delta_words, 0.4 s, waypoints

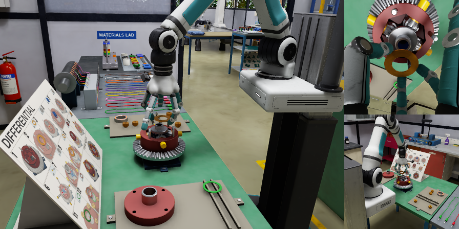R -23 357 862, 1 100 0, 98 -1 -19, 55, tips 0 -36 146, 104 -34 137, 21 28 146, -20 29 146, -103 -34 137. Base. Camera 513, 1 37 93, 100 -2 0

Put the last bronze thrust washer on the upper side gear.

R left 14 down 23 away 19 cw 3 close 15t500502499i503499497m498498499r501497500l499500499 B500500500
